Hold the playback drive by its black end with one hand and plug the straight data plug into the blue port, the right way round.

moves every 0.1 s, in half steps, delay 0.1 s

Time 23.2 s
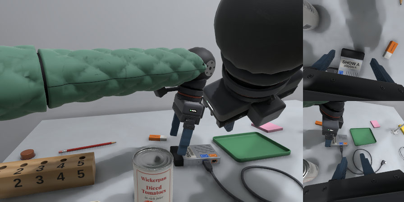C515 R536528331526568568590457508035e610424354 L513554369480598499492499600097e429499287

L509412497e506428513
L509422497e506426511
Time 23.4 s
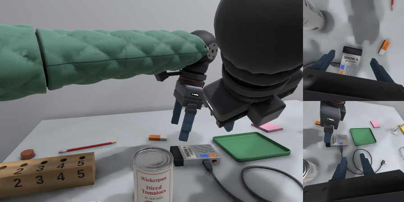C515 R536528331526568568590457508035e610424354 L514547369479598499492499600097e429496288

L506430499e507432509
L504454499e509454508
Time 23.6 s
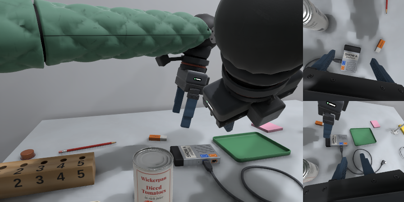C515 R536528331526568568590457508035e610424354 L515538369479598499492499600097e429487289

L502476498
hold
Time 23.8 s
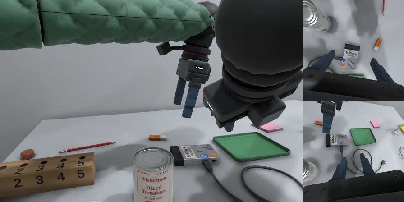C515 R536528331526568568590457508035e610425353 L515533369479598499492499600097e430481289

hold
hold
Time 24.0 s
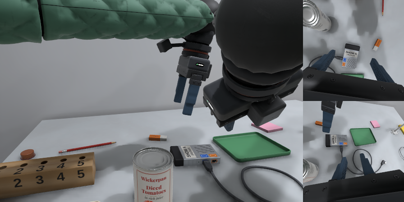C515 R536528331526568568590457508035e610424354 L515533369479598499492499600097e430480289

hold
hold
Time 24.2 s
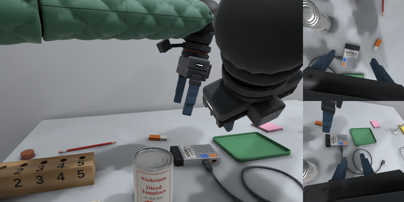C515 R536528331526568568590457508035e610424354 L515533369480598499492499600097e430480289

hold
hold
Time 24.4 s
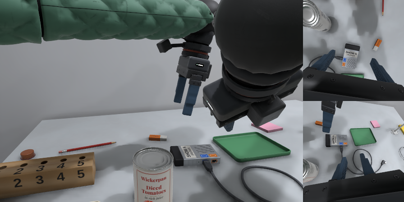C515 R536528331526568568590457508035e610424353 L515533369479598499492499600097e430480289

hold
hold
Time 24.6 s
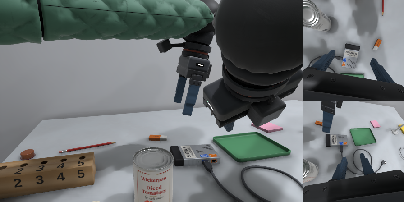C515 R536527331526568568590457508035e610424353 L515533369479598499492499600097e430480289

hold
hold
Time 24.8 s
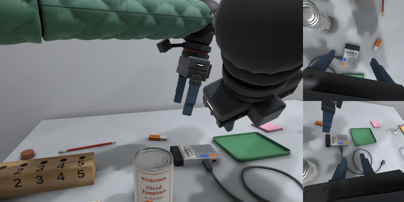C515 R536527331526568568590457508035e610424353 L515533369479598499492499600097e430480289

done
